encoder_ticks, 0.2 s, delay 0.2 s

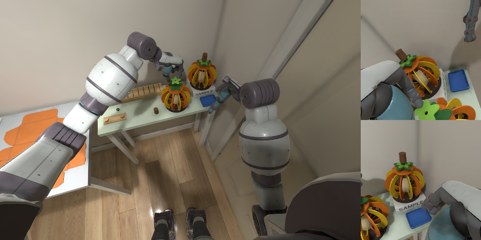R joints 10 13 1 133 15 -93 49, 537 -196 211, 12 46 -88, 88 -46 -12, 119, tips 21 -14 152, 30 130 154, 6 130 155. L joints 51 24 -42 97 53 -72 -10, 697 -11 204, 2 -4 -100, -56 82 -4, 17, tips 22 -31 153, 23 -82 155, 9 -54 86. Torso joints 554. Base. Camera 115 -4 758, 51 -3 -86, -6 -100 0
2163,2194,2054,3564,2222,993,2608,119,21,-14,152,30,130,154,6,130,155,2628,2321,1567,3150,2652,1227,1930,17,22,-31,153,23,-82,155,9,-54,86,554,0,0,2048

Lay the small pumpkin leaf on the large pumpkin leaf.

2163,2194,2054,3564,2222,993,2608,119,21,-14,152,30,130,154,6,130,155,2624,2321,1567,3149,2651,1232,1927,2,22,-35,152,24,-77,154,9,-54,86,554,0,0,2048
